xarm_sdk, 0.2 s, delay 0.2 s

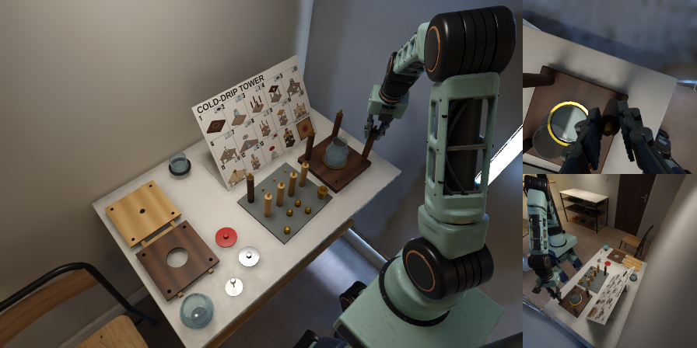R 387 -359 162, 10 -16 -98, -83 -55 0, 21. Base. Camera 79 401 914, 45 -41 -80, -67 -75 1
arm.set_servo_cartesian([387.2, -359.1, 162.4, 179.7, -10.6, -56.3])
arm.set_gripper_position(126)
base.move(0.0, 0.0, 0.0)

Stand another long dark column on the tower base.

arm.set_servo_cartesian([386.8, -356.9, 153.5, 179.7, -10.6, -56.2])
arm.set_gripper_position(67)
base.move(-0.1, 0.2, 0.0)
